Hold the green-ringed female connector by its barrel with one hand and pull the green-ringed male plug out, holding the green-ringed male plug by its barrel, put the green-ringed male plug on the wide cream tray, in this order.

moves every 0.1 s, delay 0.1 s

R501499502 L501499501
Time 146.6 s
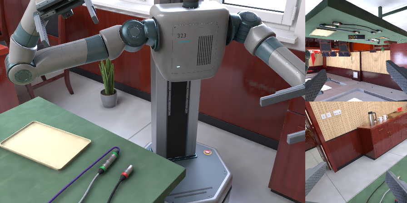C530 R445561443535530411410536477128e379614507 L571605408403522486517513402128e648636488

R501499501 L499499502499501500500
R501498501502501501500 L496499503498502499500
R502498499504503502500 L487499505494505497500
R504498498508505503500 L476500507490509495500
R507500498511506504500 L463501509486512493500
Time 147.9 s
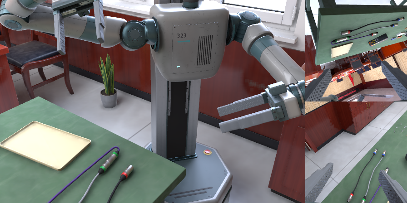C530 R452572439514559421405529505088e376569530 L537610414408539507481474405093e627628476

R513557496514508505500 L445522511483515491460
R513559496514508505500 L445522511482515491500
R513560495514508505500 L445522511482516490500
R514560495514508504500 L446523510482516490500
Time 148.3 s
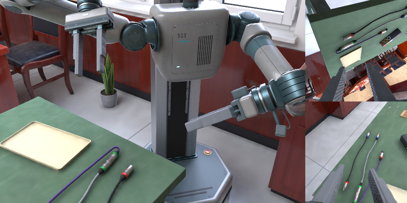C530 R456591437503572430404522519053e382554528 L519617418415550514462460417044e614626472

R515561497514508504500 L446522509482516490500
R515562498514508505500 L446522509482515491500
R515563500514508505500 L446522510482515491500
R515563501514508505500 L449522509482515491500
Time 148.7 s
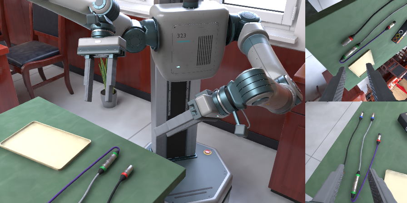C530 R460611435493582443406513531053e393540516 L501625421424562518444449435044e599621469

R514563503513507504500 L453522508482516491500
R512562505511506503500 L459521507483515491500
R510560507508504502500 L467521505483514491500
R508553508505503501500 L476518504485512492500
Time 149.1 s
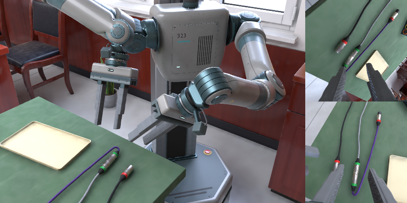C530 R464632435484589457408503540053e407534499 L485633423433573517429445457044e584616468

R506543509 L484515503488510494500
R504530508 L491510502492507496500
R502519507 L496505502
hold
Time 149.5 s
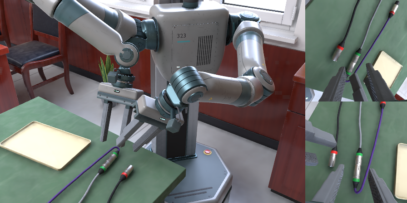C530 R466646437482590461409500543053e413538487 L478638424440579514421445473044e577614469

hold
hold
hold
hold
R501499501 L501499501
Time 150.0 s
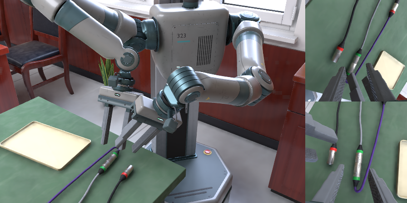C530 R467650438482591461409500542053e413540486 L478639424442580514420446476044e576613469

R501499502 L501499502
R501498502 L502498503
R501498502
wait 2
R501499501500500500471
R500500501
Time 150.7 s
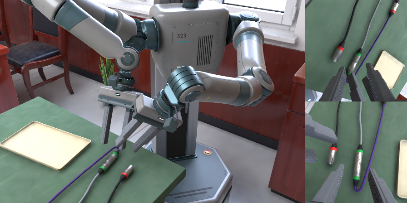C530 R467650438482591461409500542053e413540486 L478639424442580514420446476044e577614469

R499503500
R497509500
R495515499 L500499501499501500500
R496519499 L500500501498503500500
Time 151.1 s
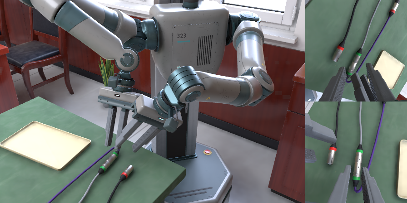C530 R466651438482591462409500542024e413540485 L478639424442580514420446476044e577614469

R497521499500499500500 L499501501496505501489e500497500
R499520500 L498502502494507501500
R500518501 L498503502493509502500
R501513501500500500500 L497504502492511502500
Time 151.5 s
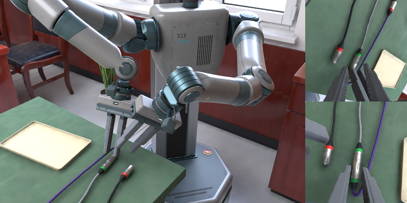C530 R465658437482591462409500542024e412545482 L477639424442580513419444481033e577613469

R501508501 L497504502491512502500
L497504502491512502500
R501501501500500500477 L497504502491512502500
L497505502491513502500
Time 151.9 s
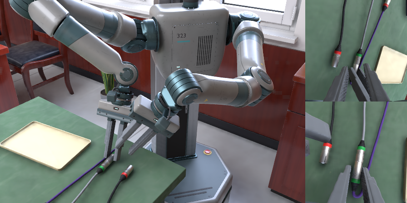C530 R465661437482591462409500542024e412547480 L476641425442580513419442497033e576614469

R500500501 L497505501491513502500
L497505501491513502500
L497504502491512502500
R501498501 L497504502491511502500
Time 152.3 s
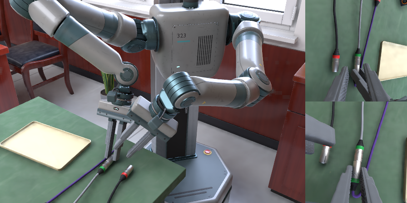C530 R465661437482591462409500542018e413547480 L475643425442580514421440514033e575614470

R501496501 L497504502492510501500
R504492499 L498503502493509501500
R507488498 L498502502495507501500
R510486497 L499501501496504501500
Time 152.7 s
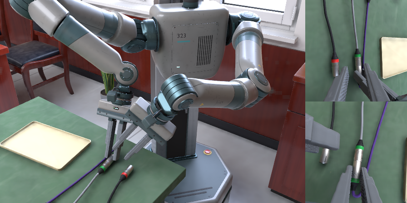C530 R465661437482591462409500542018e412547480 L474645425442580513425441529033e574615470

R512487496 L500500501
R511491497 L501499501499501500500
R508494498
hold
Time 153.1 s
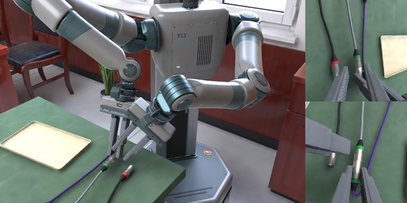C530 R468657436482591462409500542018e416544480 L474645425442580513426441534033e574616470

R502498500
hold
hold
hold
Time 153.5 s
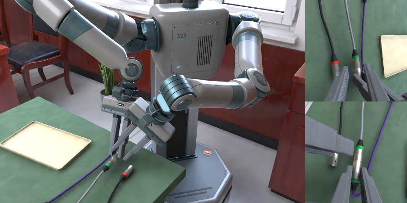C530 R469657435482591462409500542018e416543479 L473645425442580513426441534033e574615470

L501499502500500500495
L499502502
L496505502
L490513503
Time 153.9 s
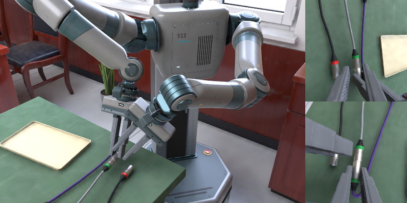C530 R469657435482591462409500542018e417543479 L473645425442581513426441534028e574615470

L486519505500501501500
L483524506
L482524506
L483522505e486504504
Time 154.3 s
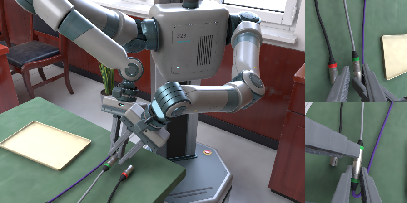C530 R469657435482591462409500542018e417543479 L469651426442580514427441534028e570618471

L487517504e491499502
L492511503e495495500
hold
L499501502
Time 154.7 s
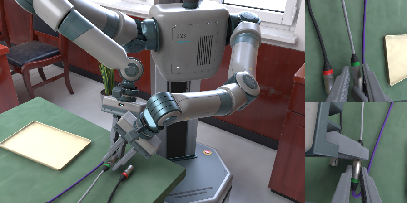C530 R469657435482591462409500542018e417543479 L465658427442580514427441535028e567619472

hold
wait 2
L501499502500500500472
hold
hold
